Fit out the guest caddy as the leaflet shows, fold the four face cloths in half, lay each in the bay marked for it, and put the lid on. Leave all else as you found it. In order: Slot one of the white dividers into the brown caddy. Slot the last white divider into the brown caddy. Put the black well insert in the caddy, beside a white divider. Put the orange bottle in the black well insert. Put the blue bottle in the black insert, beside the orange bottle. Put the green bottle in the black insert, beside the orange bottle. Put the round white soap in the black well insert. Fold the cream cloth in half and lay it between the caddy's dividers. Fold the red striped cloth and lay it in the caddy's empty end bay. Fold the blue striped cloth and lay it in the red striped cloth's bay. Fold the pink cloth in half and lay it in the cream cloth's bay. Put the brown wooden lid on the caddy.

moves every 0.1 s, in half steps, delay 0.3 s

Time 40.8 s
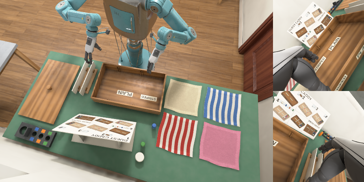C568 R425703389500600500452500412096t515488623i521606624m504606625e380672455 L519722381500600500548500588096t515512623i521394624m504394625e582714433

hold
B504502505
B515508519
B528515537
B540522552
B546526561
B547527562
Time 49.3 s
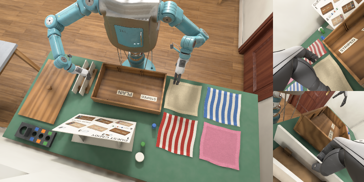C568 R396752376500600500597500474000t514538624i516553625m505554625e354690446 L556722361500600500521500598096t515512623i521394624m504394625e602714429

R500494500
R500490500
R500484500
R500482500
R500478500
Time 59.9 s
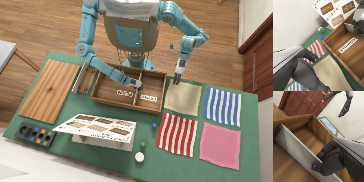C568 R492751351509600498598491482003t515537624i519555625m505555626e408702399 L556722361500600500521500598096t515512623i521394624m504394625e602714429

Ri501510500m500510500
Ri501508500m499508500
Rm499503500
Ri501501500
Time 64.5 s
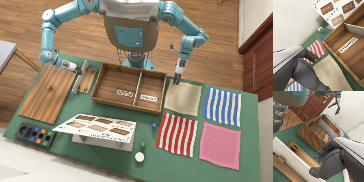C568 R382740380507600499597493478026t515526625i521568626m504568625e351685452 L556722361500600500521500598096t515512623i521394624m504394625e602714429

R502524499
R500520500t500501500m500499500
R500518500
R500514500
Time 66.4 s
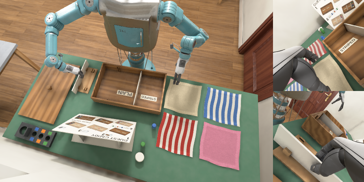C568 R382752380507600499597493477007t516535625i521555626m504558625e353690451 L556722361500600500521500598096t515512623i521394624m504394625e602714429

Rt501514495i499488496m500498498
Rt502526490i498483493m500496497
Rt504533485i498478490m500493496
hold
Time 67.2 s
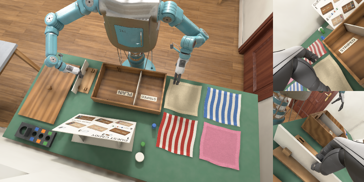C568 R382752380507600499597493477000t516537625i521552626m504553624e353690451 L556722361500600500521500598096t515512623i521394624m504394625e602714429

R500490500
R500482500e496486505
R500480500
R500474500
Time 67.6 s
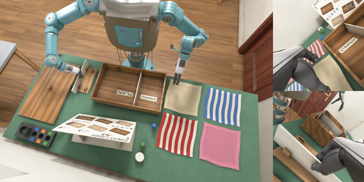C568 R382752380507600499597493477000t516537625i521552626m505553624e353690451 L556722361500600500521500598096t515512623i521394624m504394625e602714429

R500468500
R500454500
R500440500
R500430500
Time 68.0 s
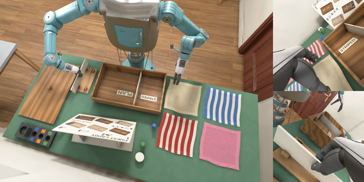C568 R382747380507600499597493477000t516537625i521552626m505553624e352688451 L556722361500600500521500598096t515512623i521394624m504394625e602714429

R503430501
R512438497
R526450492
R549470485499498498500
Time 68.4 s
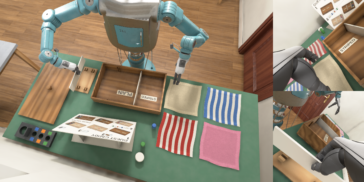C568 R382736380507600499597493477000t515537625i521552626m505553624e351684452 L556722361500600500521500598096t515512623i521394624m504394625e602714429

R569488479
R581498476e510508464
R585498476499498498500e511508459
R585498476
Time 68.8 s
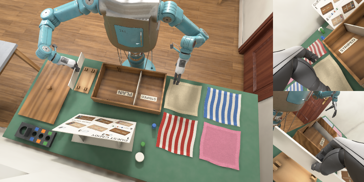C568 R387726379507600499597493478000t515537625i521552626m505553624e351682451 L556722361500600500521500598096t515512623i521394624m504394625e602714429

R584500474499498498500
R586500473499498498500
R585500476
R585500476499498498500
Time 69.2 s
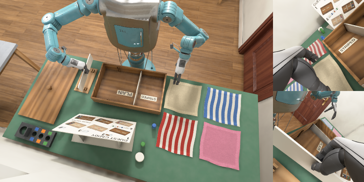C568 R405725374507600499597492479000t515537624i521552626m505553624e353685443 L556722361500600500521500598096t515512623i521394624m504394625e602714429

R585498476
R584498474499498498500e534506443
R584498474
R581500476
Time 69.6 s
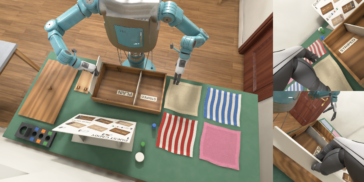C568 R422725369508600498598492480000t515537624i521552626m505553624e359688432 L556722361500600500521500598096t515512623i521394624m504394625e602714429

R573502479497498499500
R551506484
R530512492
R512514497
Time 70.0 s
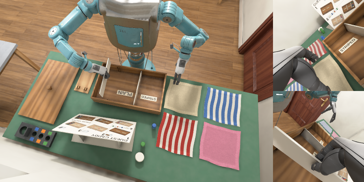C568 R440725363509600498598491481000t515537624i521552626m505553624e367690420 L556722361500600500521500598096t515512623i521394624m504394625e602714429

R504516500
R500512500
R500510500
hold
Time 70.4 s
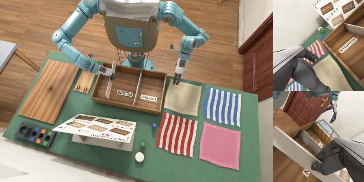C568 R447727361509600498598491482000t515538624i521552626m505553624e371692415 L556722361500600500521500598096t515512623i521394624m504394625e602714429

hold
Rt506531485m500493497
hold
hold
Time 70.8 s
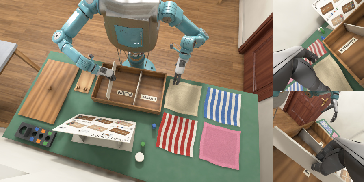C568 R448729361509600497598491482000t515538624i521552626m505553624e371693416 L556722361500600500521500598096t515512623i521394624m504394625e602714429

R500500500503502501500
R502502499503504501500
R502502499502506503500
R502502499502506503500
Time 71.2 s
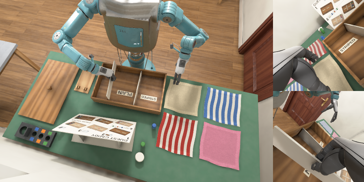C568 R448729361509600497598491482000t515538624i521552626m505554625e371693416 L556722361500600500521500598096t515512623i521394624m504394625e602714429

R501502497504508502500
R501502497504508502500
R502502499504506502500
R502500499502504503500
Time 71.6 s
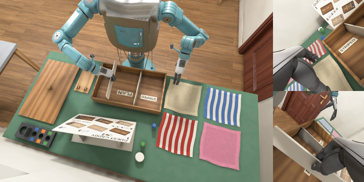C568 R448730361507600499597493479000t515538624i521552626m505554625e372692415 L556722361500600500521500598096t515512623i521394624m504394625e602714429

hold
R500500500
hold
hold
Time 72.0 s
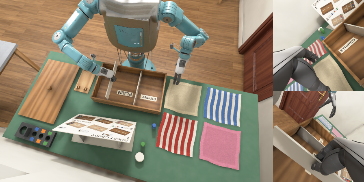C568 R448730361505600501596495474000t515538624i521552626m505554625e372692414 L556722361500600500521500598096t515512623i521394624m504394625e602714429

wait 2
R500500500500502500500
R500502500499502498500
R499504503497502499500
R499504503
R500508500
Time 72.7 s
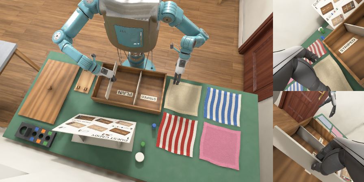C568 R448730361505600501596496473000t515538624i521552626m505554625e372692414 L556722361500600500521500598096t515512623i521394624m504394625e602714429

R502512499
R500512500
R500510500
R500512500
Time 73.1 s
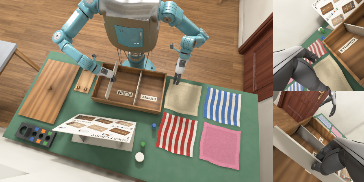C568 R448732361505600500596495472000t515538624i521552626m505554625e372693415 L556722361500600500521500598096t515512623i521394624m504394625e602714429

R500512500
R500512500
R500512500
R501512502
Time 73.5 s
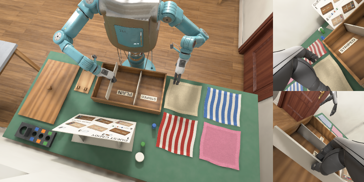C568 R448734361505600500596495472000t515538624i521552626m505554625e372694416 L556722361500600500521500598096t515512623i521394624m504394625e602714429

R500512500
R500512500
R500512500
R500510500
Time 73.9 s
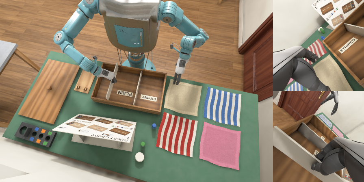C568 R448737361505600500596495473000t515538624i521552626m505554625e372695416 L556722361500600500521500598096t515512623i521394624m504394625e602714429

R500510500
R500512500
R500512500
R500512500
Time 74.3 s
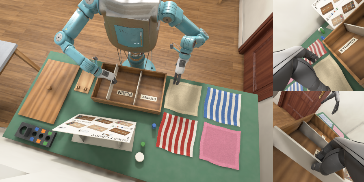C568 R448739361505600500596495473000t515538624i521552626m505554625e372696416 L556722361500600500521500598096t515512623i521394624m504394625e602714429

R500512500
R500512500
R498510501e498498501
R498512501e498498501
